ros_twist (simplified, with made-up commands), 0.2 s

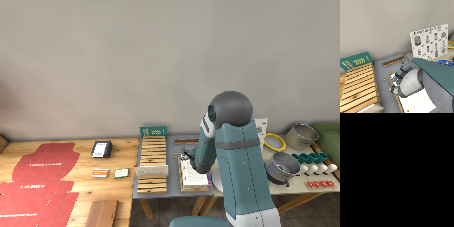R 472 177 244, 13 63 -76, 82 -51 -28, 13, tips 16 33 124, 21 60 125, 4 60 125. Base. Camera 20 185 1028, 71 11 -70, 15 -99 0

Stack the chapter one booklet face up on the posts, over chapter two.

twist: {linear: {x: -0.020, y: 0.140, z: -0.059}, angular: {x: -0.55, y: -0.24, z: 1.00}}
gripper: {position: 0.013}
thumb: {thumb_x: 0.000, thumb_y: 0.000, thumb_z: 0.000}
index: {index_x: 0.000, index_y: 0.000, index_z: 0.000}
middle: {middle_x: 0.000, middle_y: 0.000, middle_z: 0.000}
cmd_vel: {linear: {x: 0.000, y: 0.000}, angular: {z: 0.00}}
